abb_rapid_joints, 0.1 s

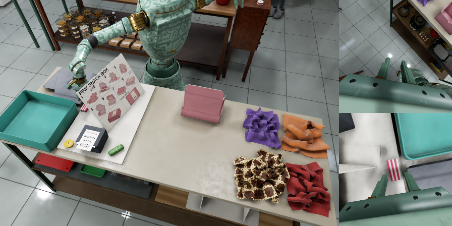R joints 139 112 -111 82 -142 105 -13, 310 -741 872, 16 -18 -97, -75 -66 -1, 45. L joints 130 89 -64 128 -117 132 -18, 372 370 1124, 46 -12 -88, -26 -97 0, 30. Torso joints 213. Base. Camera 1364 -856 1927, -51 35 -78, 57 82 0
T_ROB_R: MoveAbsJ [139.1,111.6,-110.7,81.9,-141.8,105.3,-13.3], vmax, fine, tool0;
T_ROB_R: g_MoveTo 44.9;
T_ROB_L: MoveAbsJ [129.9,89.3,-63.7,128.1,-116.9,131.8,-18.3], vmax, fine, tool0;
T_ROB_L: g_MoveTo 30.0;
Set_torso [212.7];
Set_base [0.0,0.0,0.0];

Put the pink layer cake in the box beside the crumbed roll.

T_ROB_R: MoveAbsJ [140.2,111.1,-113.6,80.7,-140.6,102.7,-11.5], vmax, fine, tool0;
T_ROB_R: g_MoveTo 50.9;
T_ROB_L: MoveAbsJ [129.9,89.2,-63.7,128.1,-117.0,131.8,-18.2], vmax, fine, tool0;
Set_base [0.0,0.1,0.0];
